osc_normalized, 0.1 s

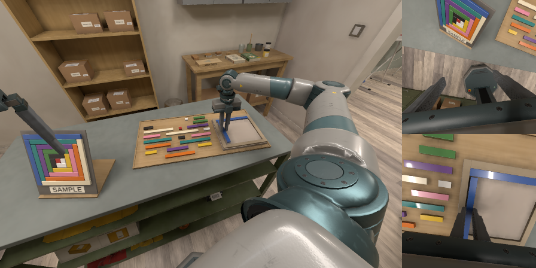R 492 -521 914, -6 3 -100, -47 -88 0, 17. L 494 123 1183, 0 0 -100, 0 -100 0, 128. Base. Head -40 44. Camera 118 -54 1441, 55 -46 -69, -64 -77 0

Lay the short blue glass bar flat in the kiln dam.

[0.001, -0.001, -0.002, -0.005, -0.002, 0.007, 1.00, 0.000, 0.000, 0.000, 0.000, 0.000, 0.000, -1.00, 0.000, 0.000, 0.000, 0.000, 0.000]
